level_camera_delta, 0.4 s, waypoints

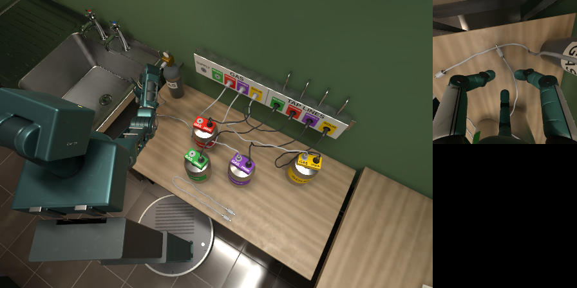R -368 1125 746, 3 99 10, 94 -6 33, 42, tips 0 -29 152, 25 15 153, -25 15 153. Base. Camera 1293, -2 91 41, 100 2 0

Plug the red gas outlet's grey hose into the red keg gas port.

R493616502500502501501t500500500i500500500m500500500 B500500500
